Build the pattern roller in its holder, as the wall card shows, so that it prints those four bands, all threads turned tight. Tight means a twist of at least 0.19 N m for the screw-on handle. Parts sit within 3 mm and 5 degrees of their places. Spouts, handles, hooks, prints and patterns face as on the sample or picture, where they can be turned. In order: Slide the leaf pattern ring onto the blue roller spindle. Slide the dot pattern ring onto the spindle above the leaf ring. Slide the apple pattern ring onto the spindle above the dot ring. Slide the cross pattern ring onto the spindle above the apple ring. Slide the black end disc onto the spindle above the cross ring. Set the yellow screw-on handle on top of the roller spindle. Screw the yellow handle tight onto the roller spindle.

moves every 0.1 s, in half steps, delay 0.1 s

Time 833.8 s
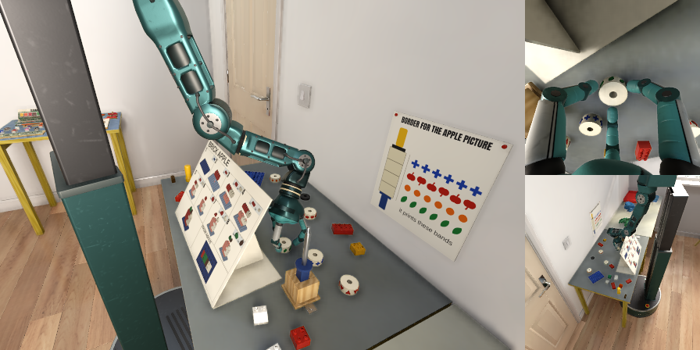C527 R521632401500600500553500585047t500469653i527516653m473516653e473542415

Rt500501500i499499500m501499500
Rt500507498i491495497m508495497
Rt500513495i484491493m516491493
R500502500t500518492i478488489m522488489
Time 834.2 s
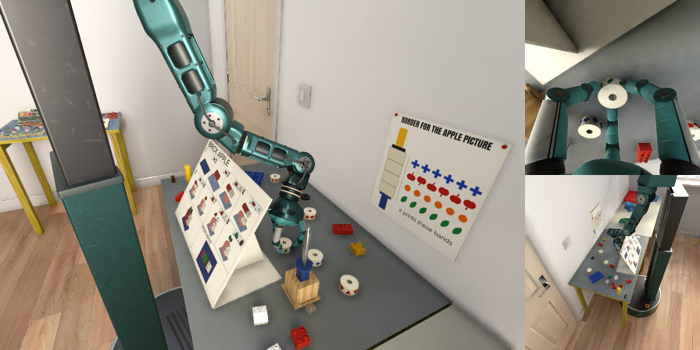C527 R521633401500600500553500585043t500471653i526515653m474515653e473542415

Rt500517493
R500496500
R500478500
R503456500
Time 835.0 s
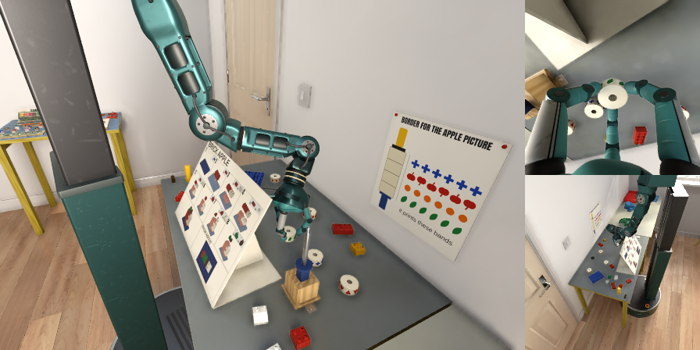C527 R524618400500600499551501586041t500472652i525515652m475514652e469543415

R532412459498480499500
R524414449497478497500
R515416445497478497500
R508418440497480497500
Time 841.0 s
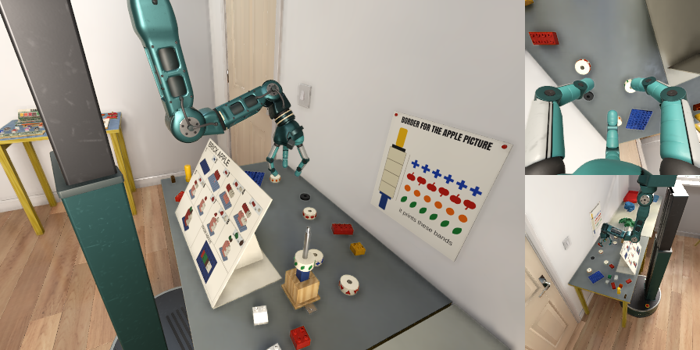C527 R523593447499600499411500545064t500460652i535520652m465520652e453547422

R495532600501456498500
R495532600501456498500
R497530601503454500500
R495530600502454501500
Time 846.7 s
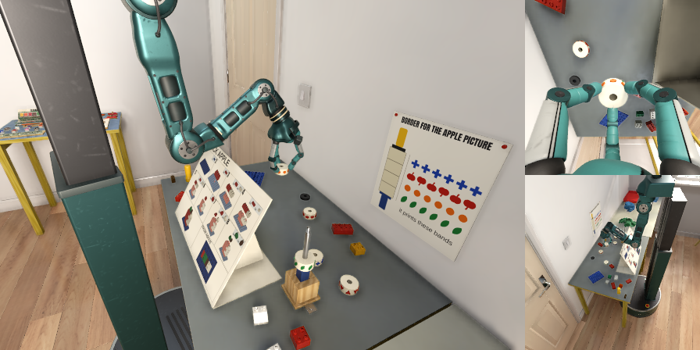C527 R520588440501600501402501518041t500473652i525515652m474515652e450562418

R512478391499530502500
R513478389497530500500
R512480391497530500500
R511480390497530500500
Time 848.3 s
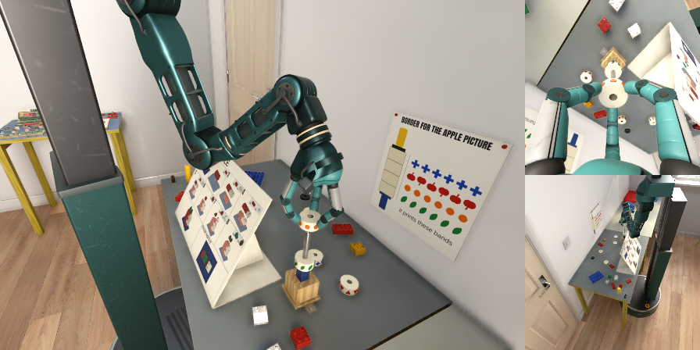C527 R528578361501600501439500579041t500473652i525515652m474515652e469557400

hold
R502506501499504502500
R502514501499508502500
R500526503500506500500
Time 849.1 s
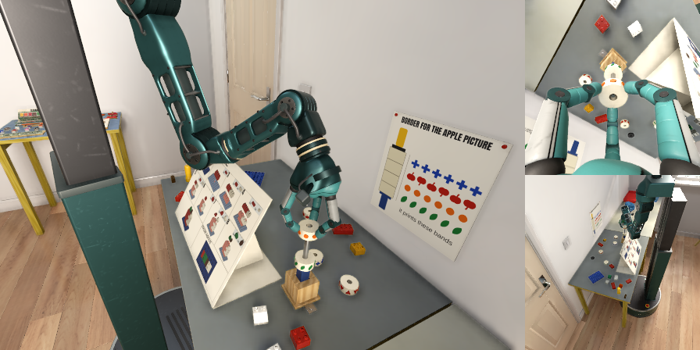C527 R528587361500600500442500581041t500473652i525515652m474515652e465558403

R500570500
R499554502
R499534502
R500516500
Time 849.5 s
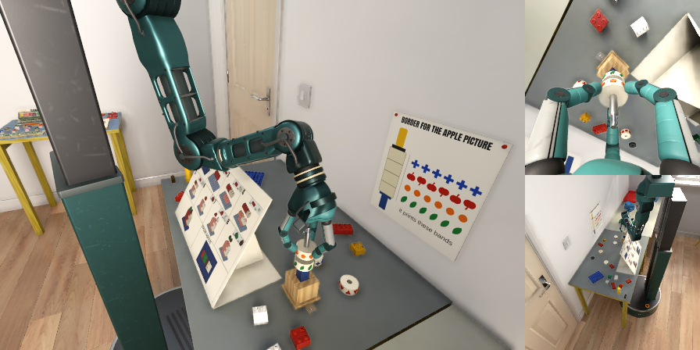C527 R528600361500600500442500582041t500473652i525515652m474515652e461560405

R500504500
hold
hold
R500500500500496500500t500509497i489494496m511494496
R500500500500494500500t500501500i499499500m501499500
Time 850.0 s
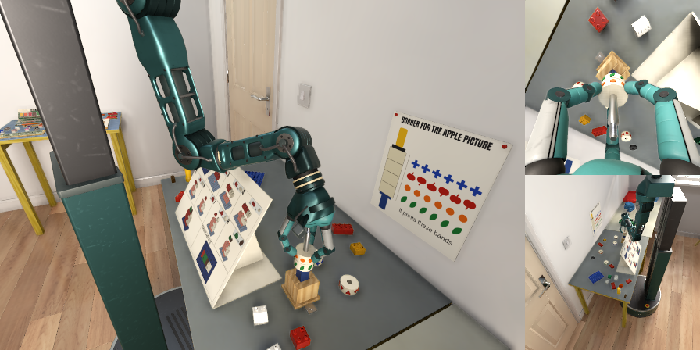C527 R528601361500600500442500582041t500473652i525515652m474515652e461560405

R500500500500492500500t500499500i501500500m499500500
R500500500500492500500t500499500i501501500m499501500
R500502500500492500500t500498500i501501500m499501500
R500498500500494500500t500498500i502501500m498501500
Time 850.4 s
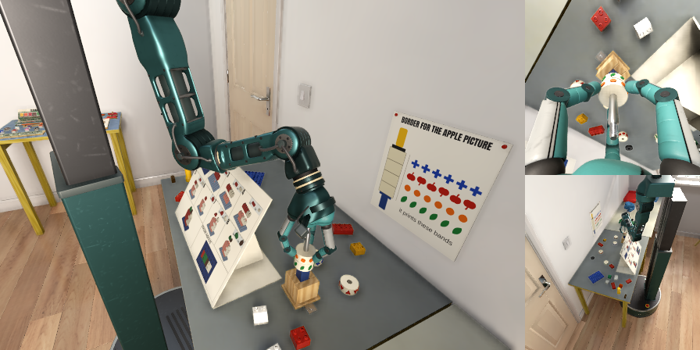C527 R528601361500600500437500578045t500471652i527516652m472516652e460560405

R500476500500496500500t500490500i507504500m493504500
R500448500t500490500i507504500m493504500
R501420498
R502402501
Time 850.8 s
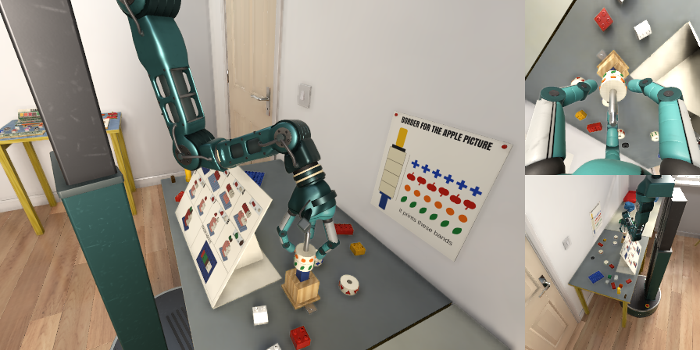C527 R528596361500600500435500576058t500463652i532518652m467519652e461559404

R510400516502502501500
R523416535502504504500
R541452560502508507500
R555488581502510507500
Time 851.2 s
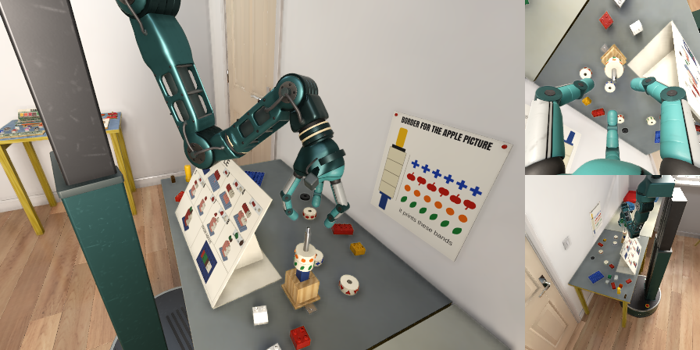C527 R531575365500600500436500577064t500460652i534520652m465520652e471556401

R559514592502510507500
R555528594501510506500
R547536593501510506500
R539542594500510503500
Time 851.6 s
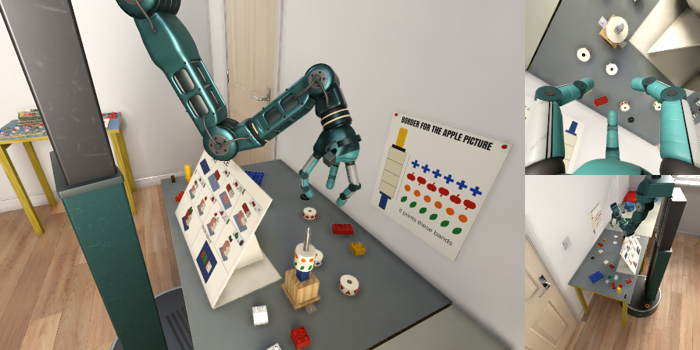C527 R544578387494600501443496582064t500460652i534520652m465520652e482553410

R530548592499508502500
R525552593500506500500
R516556594500506497500
R510560594500506497500
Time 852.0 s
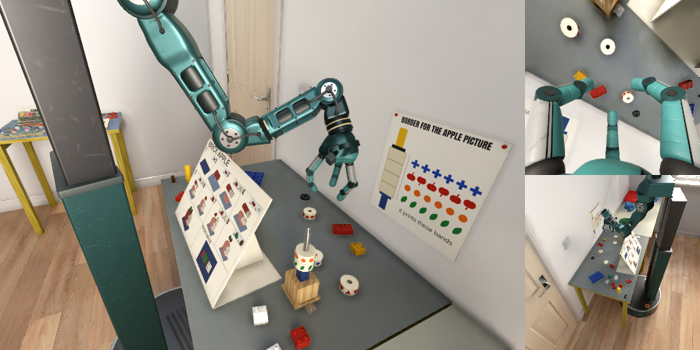C527 R550589407493600501448496586064t500460652i534520652m465520652e483552418

R504562589500504497500
R501564587499504494500
R494570583499502494500
R489576579501502493500
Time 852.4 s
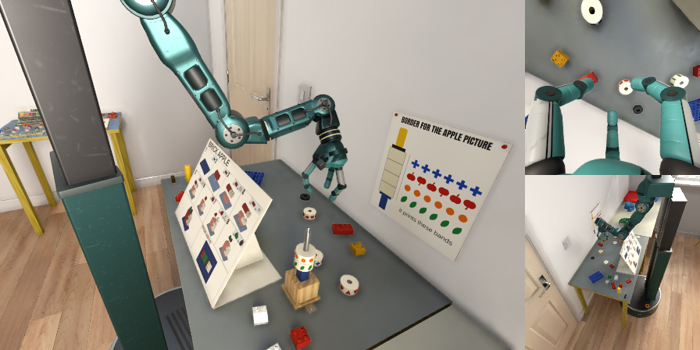C527 R551603427496600500451498587064t500460652i534520652m465520652e481552426

R487582569501502493500
R487584557
R490572534503500497500
R497554513
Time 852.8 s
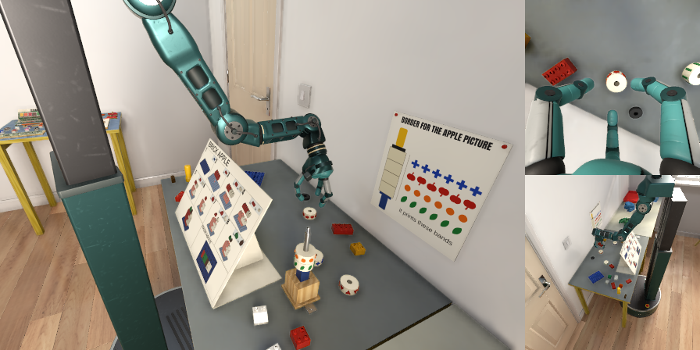C527 R548621441499600499452500588064t500460652i534520652m465520652e480552431

R500530503501500498500
R500508500
hold
hold
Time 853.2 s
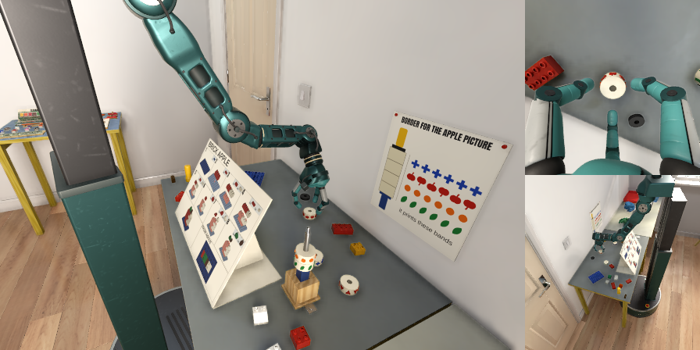C527 R548626442500600500452500588064t500460652i534520652m465520652e481551431

R500514500t500503500i498499500m502499500
R500530497t500505500i496498500m504498500
R500534497t500505500
R500530497t500505500i496498500m504498500
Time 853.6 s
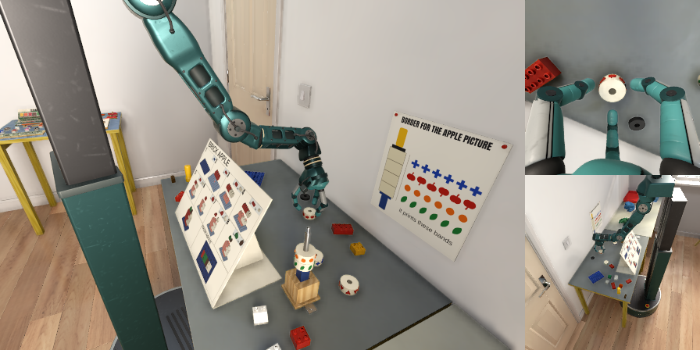C527 R547630442500600500452500588060t500462652i533519652m466519652e482551432

R500518500t500505500i496498500m504498500
Rt500505500i496498500m504498500
Rt500505500i496498500m504498500
Rt500505500i496498500m504498500
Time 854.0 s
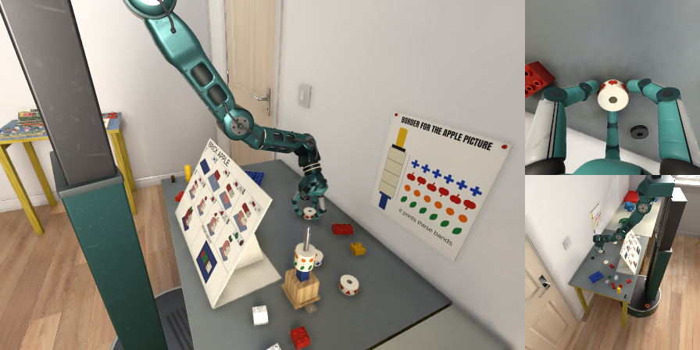C527 R548634441500600500452500588049t500469652i529516652m471517652e484549432

Rt500501500i499499500m504498500
Rt500505498i493496498m507496498
R500496500t500511496i485491494m515492494
R500478500t500517493i478488490m520488490
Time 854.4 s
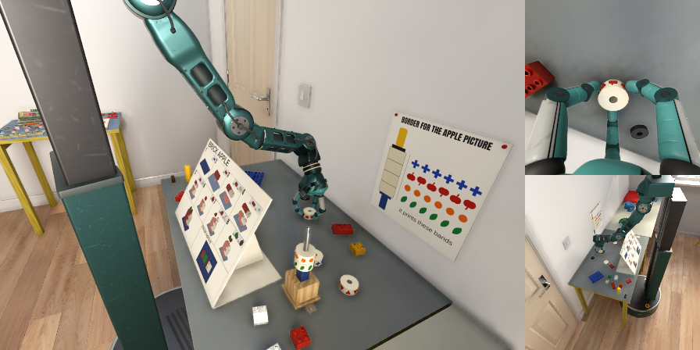C527 R548633441500600500452500588044t500471652i527515652m473515652e483550432

R500456497
R503432487
R509414474500500503500
R513412456499500504500
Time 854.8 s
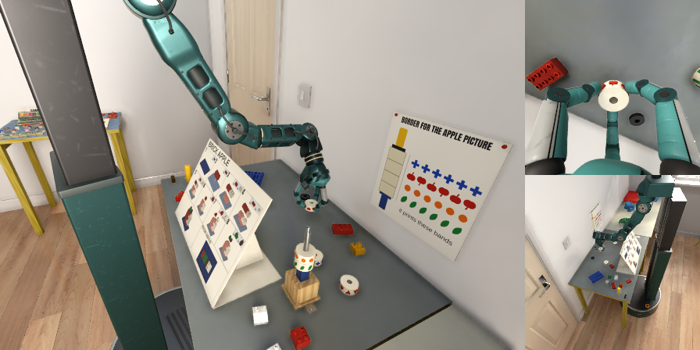C527 R548622440500600500452500588042t500473652i526515652m474515652e480552430

R517420439499500504500
R514428426499500507500
R511434421
R505438419502498504500
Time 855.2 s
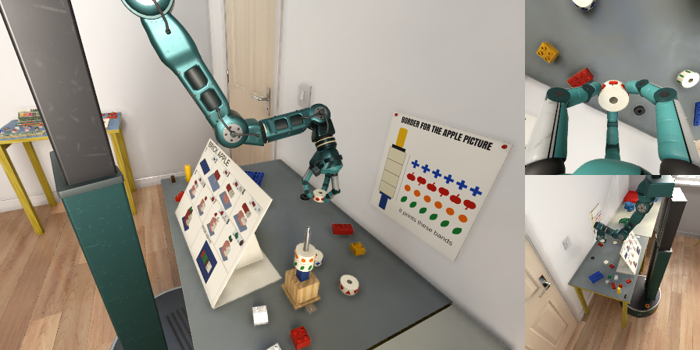C527 R552603423496600500452498588042t500473652i526515652m474515652e481552424

R501440418502498504500
R497444415500496503500
R492446413500496503500
R484450412500496503500
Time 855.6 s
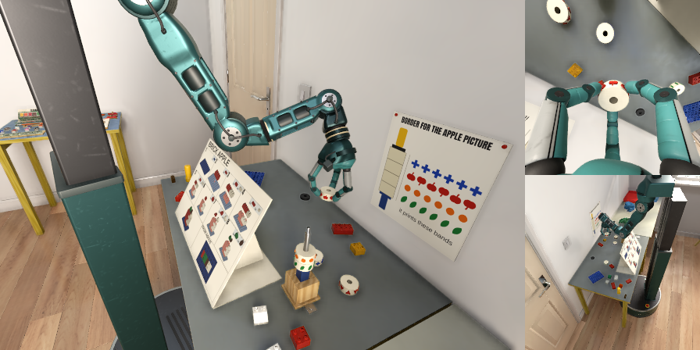C527 R551592407494600502450496586042t500473652i526515652m474515652e483552418

R479452413500494500500
R469456412501492498500
R460462413500492497500
R452470414498492496500
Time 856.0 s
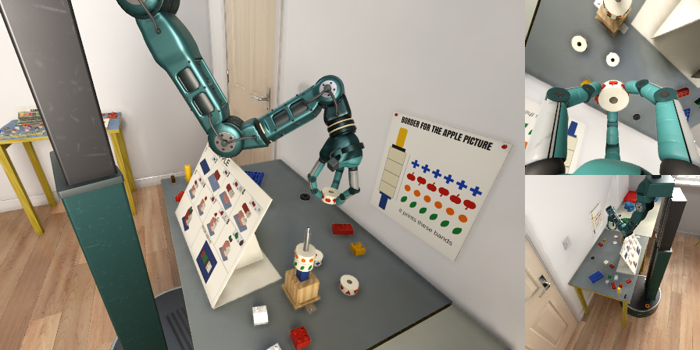C527 R546581388494600502446495584042t500473652i526515652m474515652e482553410

R448476416498492496500
R444486417498492496500
R444494423498492493500
R454500439497492495500
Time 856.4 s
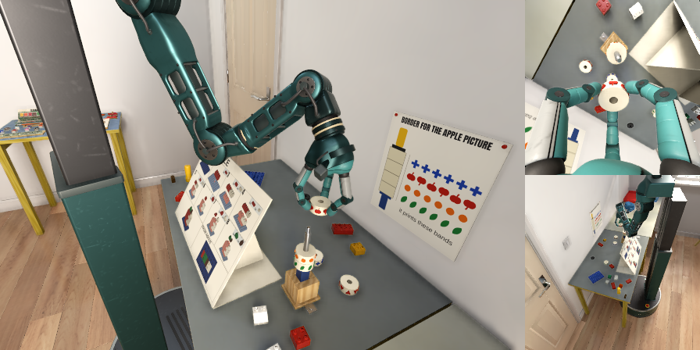C527 R534577369498600501440498580042t500473652i526515652m474515652e475555403

R468504458497494497500
R484504479
hold
hold
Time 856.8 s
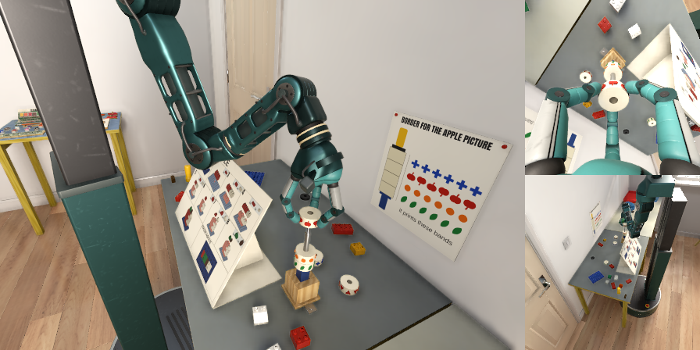C527 R528578361500600500438500578042t500473652i526515652m474515652e469557401

hold
hold
R500508500500506500500
R500518500500512500500
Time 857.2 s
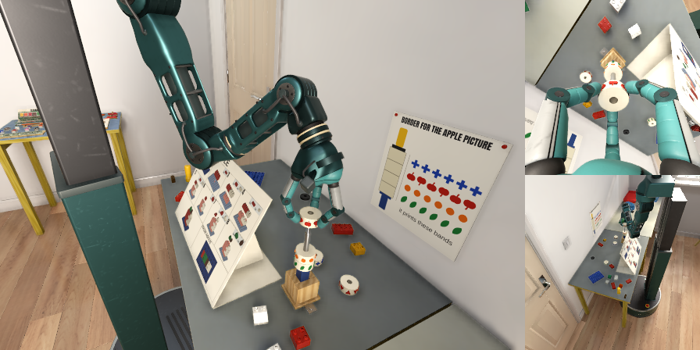C527 R528578361500600500438500579042t500473652i526515652m474515652e469557401

R499526502500510500500
R499530502t500514494i479489490m520490491
R500534500500502500500i479489490m520490491
R500538500i479489490m520490491
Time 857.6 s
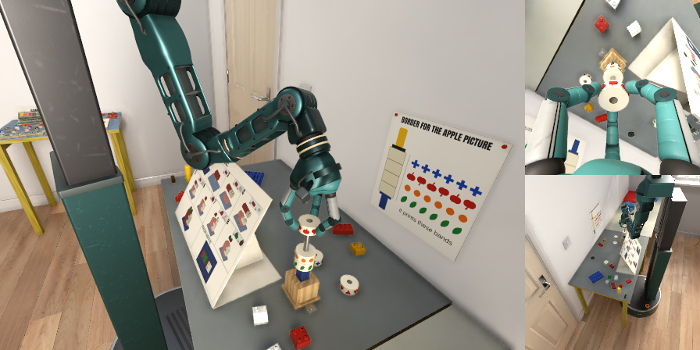C527 R528585361500600500443500582042t500473652i526515652m474515652e466558402

R500548500t500514495i479489491m520490491
R500558500i479489491m520490491
R499548502i479489491m520490491
R499530502i479489490m520490491
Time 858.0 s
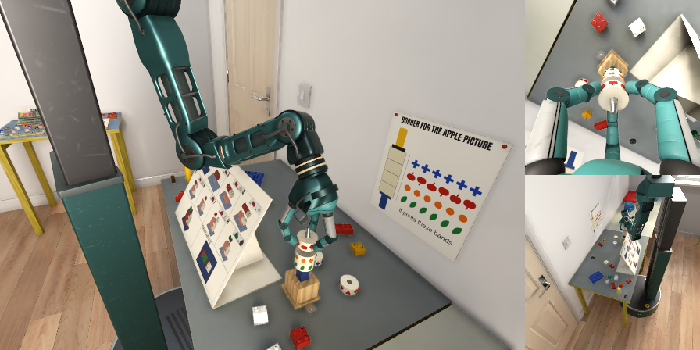C527 R528596361500600500443500582042t500472652i526515652m474515652e463559404

R500514500i479489490m520490491
Ri479489490m520490491
R500500500i479489491m520490491
Ri479489491m520490491
Rt500511496i484492494m516492494
R500500500500496500500t500504499i494497498m505497498
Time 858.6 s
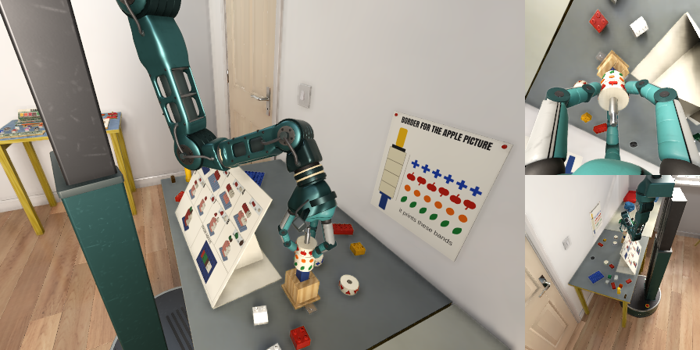C527 R528598361500600500443500582042t500472652i526515652m474515652e462559404

R500500500500494500500t500499500i501500500m499500500
R500500500500492500500t500499500
R500500500500492500500t500498500i501501500m499501500
R500500500500492500500t500498500i502501500m498501500
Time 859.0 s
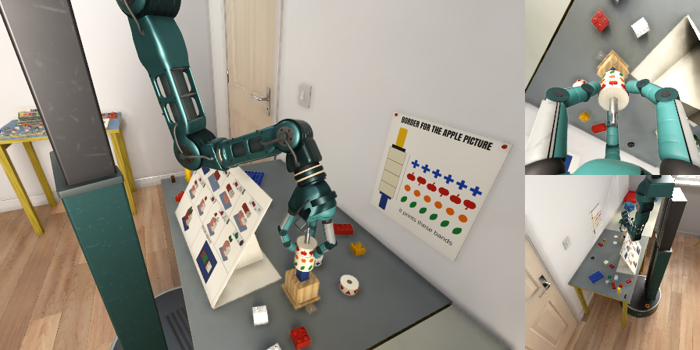C527 R528598361500600500439500579046t500470652i528516652m472516652e462559404

R500496500500494500500t500493500i505503500m495503500
R500478500500496500500t500491500i507504500m493504500
R500452500t500492500m495503500
R500424500i503502500
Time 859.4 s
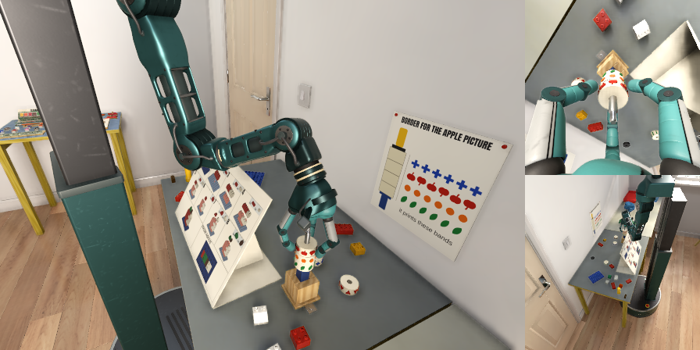C527 R528594361500600500436500577059t500463652i533519652m467519652e463559404

R502406501500502500500
R512416510500516500500
R523444522501534498500
R534490531501548498500
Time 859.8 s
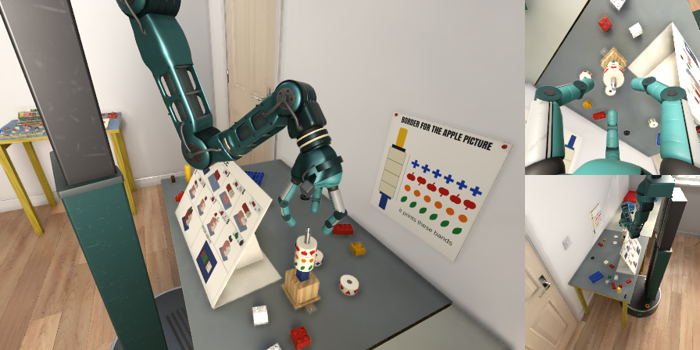C527 R530576363501600500443501582064t500460652i535520652m465520652e472556401

R542530537500556500500
R542550540500558500500
R539558540501558498500
R538564539501560496500
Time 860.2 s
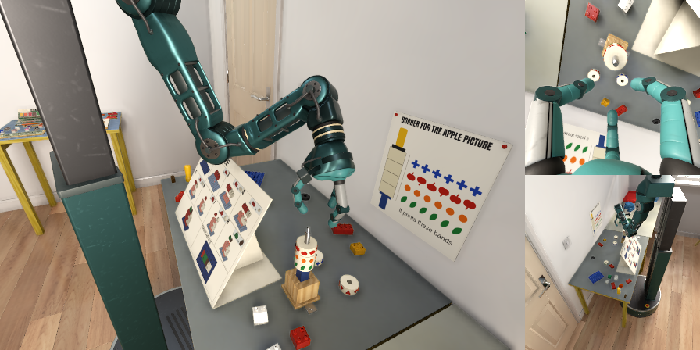C527 R537581370501600500476500597064t500460652i535520652m465520652e477554404

R537566541499560494500
R534568541499558494500
R531566538501558493500
R523566535502560491500
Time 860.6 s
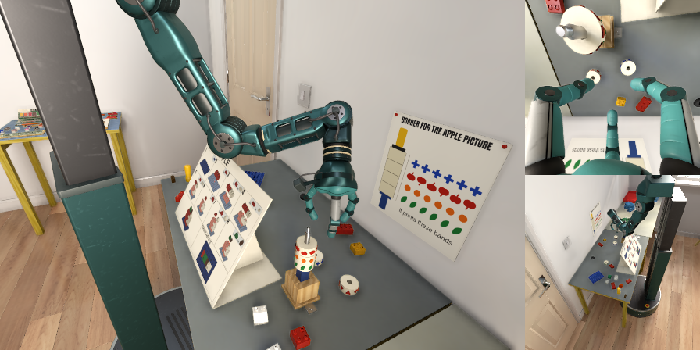C527 R546598380504600498526500597064t500460652i535520652m465520652e485551408

R516566531502560488500
R501562524503558487500
R488556518505558488500
R470552514506558489500
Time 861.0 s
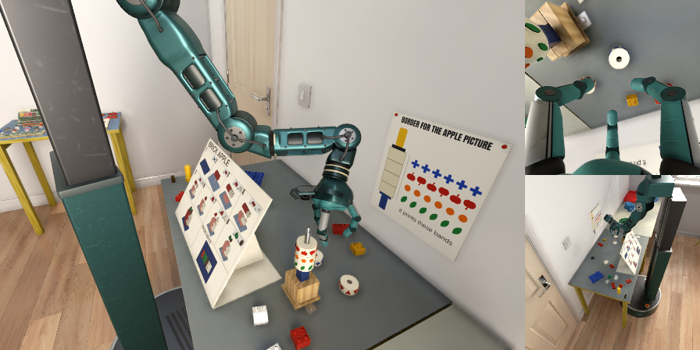C527 R548612386511599496565495576064t500460652i535520652m465520652e488549409

R460548514508554491500
R468546510505536494500
R483542504501516498500
R494528501
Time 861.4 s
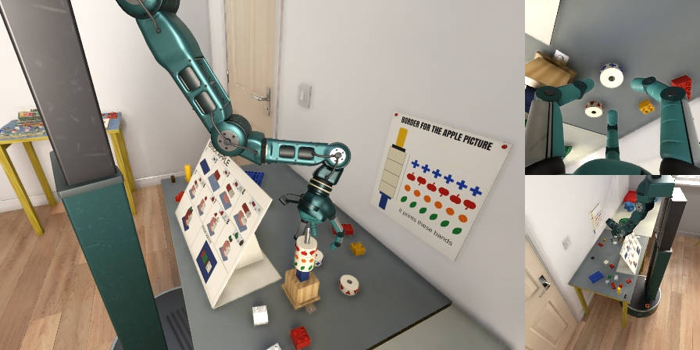C527 R542621388516599496585489551064t500460652i535520652m465520652e484551409

hold
hold
hold
R500516500t500502500i498499500m502499500
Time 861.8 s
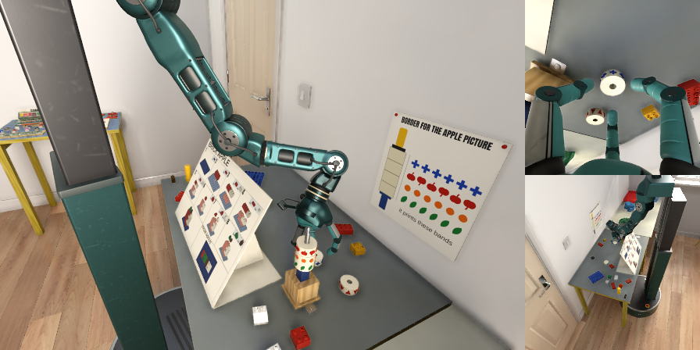C527 R541625388515599495586489550064t500460652i535520652m465520652e484551409

R502532501t500505500i496498500m504498500
R502538501
R503534500t500505500i496498500m504498500
R502520501t500504500i496498500m504498500
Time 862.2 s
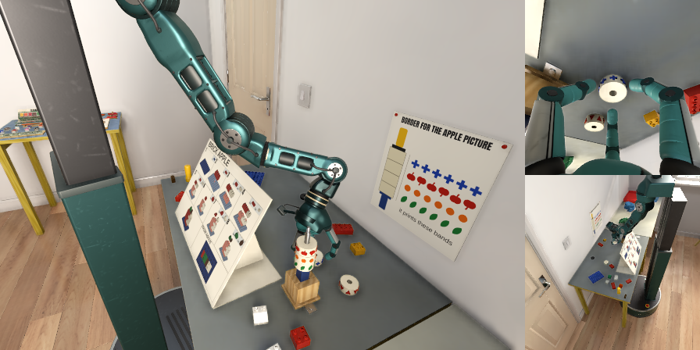C527 R541632388515599495586489550056t500464652i531518652m469518652e487549408

R500506500t500504500i496498500m504498500
Rt500504500i496498500m504498500
Rt500504500i496498500m504498500
Rt500504500i496498500m504498500
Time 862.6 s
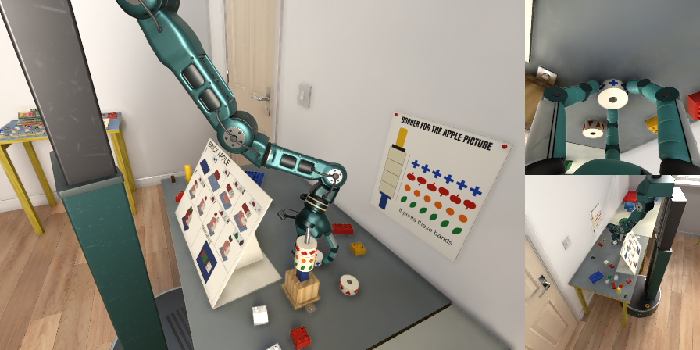C527 R541633388515599495586489550045t500470652i527516653m473516652e488549408

Rt500501500i499499500m501499500
R500496500t500506498i491495497m509495497
R500478500t500512495i483490493m516491493
R503456500t500516493i479488490m521488490
R512434495499486502500
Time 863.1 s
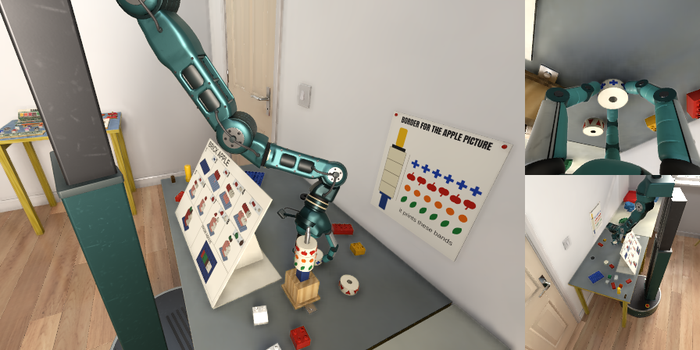C527 R542631388515599495586489550042t500471652i526515652m474515652e487550408

R523424488498468506500t500515494m519489491
R528430484498454509500
R526438485497446510500
R513438485497444510500
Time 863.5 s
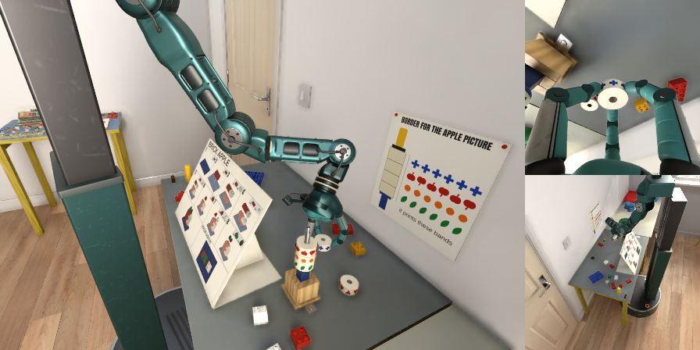C527 R546616386513599497574492567041t500472652i525515652m475514652e487550408

R501434483498444509500
R488432477499442507500
R480430473499442507500
R476430470501442506500
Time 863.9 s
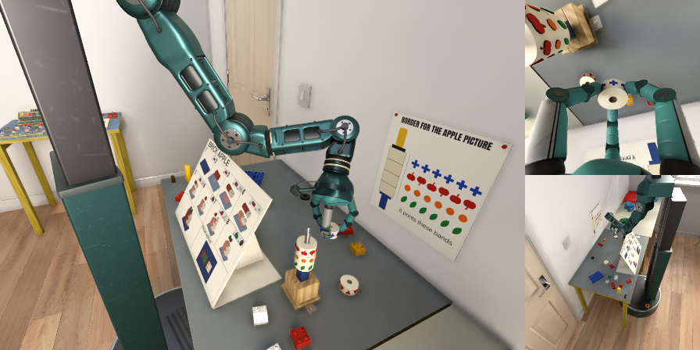C527 R547602382507600500539497592041t500472652i525515652m475514652e485551408

R473432467502442504500
R470434465503442503500
R467436465506442502500
R465442464507442501500
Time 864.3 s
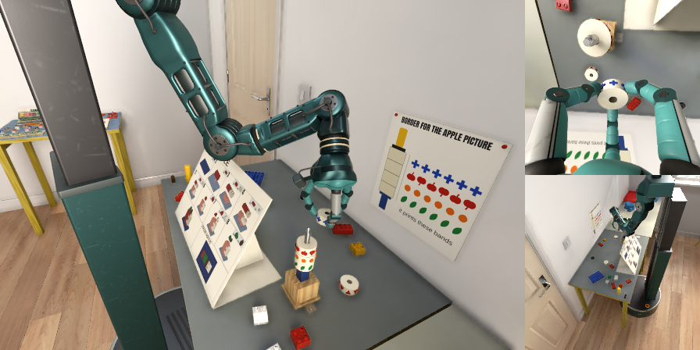C527 R540585374503600504491496599041t500472652i525515652m475514652e478554404

R465452464507442498500
R463470459509442495500
R463488457509446495500
R468502463507458495500
